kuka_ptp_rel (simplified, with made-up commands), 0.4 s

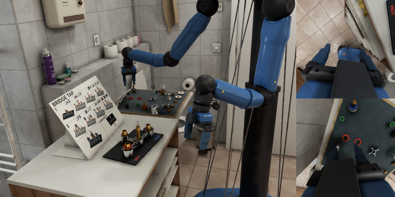R joints 57 31 70 -7 -94 43, 363 -704 1004, -4 -16 -99, -98 18 0, 53. L joints 0 1 117 0 -106 0, 464 215 1027, 20 0 -98, 0 -100 0, 94. Torso joints 831. Base. Camera 1003 980 1564, -39 -85 -36, -90 44 -7

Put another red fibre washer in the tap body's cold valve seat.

R: PTP_REL {A1 0.48, A2 0.54, A3 -4.08, A4 -0.06, A5 3.81, A6 0.38}
L: PTP_REL {A1 -0.11, A2 -0.03, A3 0.08, A4 -0.06, A5 -0.03, A6 0.08}
